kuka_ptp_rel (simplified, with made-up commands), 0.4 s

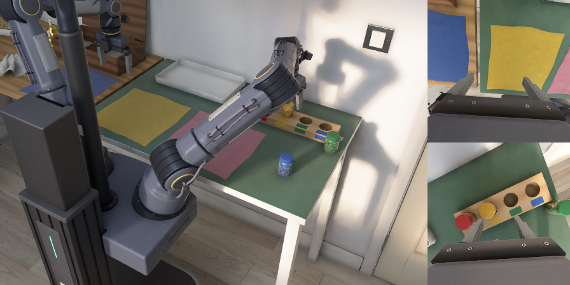R joints 31 37 44 76 -55 70 39, 590 -326 114, 25 -10 -96, -34 -94 0, 70. L joints -22 5 -21 102 -19 75 7, 387 272 172, 0 0 -100, 0 -100 0, 110. Torso joints 436. Base. Camera -648 -713 912, 69 38 -61, 50 -87 2

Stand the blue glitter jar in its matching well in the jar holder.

R: PTP_REL {A1 15.06, A2 -13.43, A3 3.61, A4 17.19, A5 6.94, A6 -8.79, A7 -4.15}
L: PTP_REL {A1 0.06, A2 0.14, A3 -0.03, A4 0.05, A5 0.03, A6 -0.18, A7 -0.03}
SET_torso({t1 0.9})
